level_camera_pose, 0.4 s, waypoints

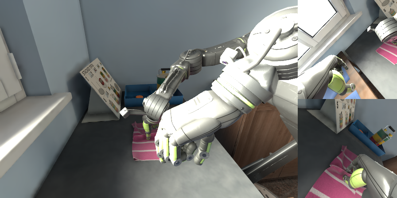R -7 406 510, -1 100 -1, -13 1 99, 0, tips 15 38 123, 17 54 124, 7 45 62, -10 43 56, -22 42 51. L 57 212 204, 1 100 0, 100 -1 -8, 31, tips 15 -15 125, 15 -79 126, 6 -44 74, -10 -41 66, -21 -39 60. Base. Camera 420, 0 41 91, 100 1 0
R498602378499600499487501599000t500500500i500500500m500500500r500500500l500500500 L514553301501600500600499492031t500500500i500500500m500500500r500500500l500500500 B500500500

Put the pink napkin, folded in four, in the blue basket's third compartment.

R498599378499600499487501599000t500507498i501494498
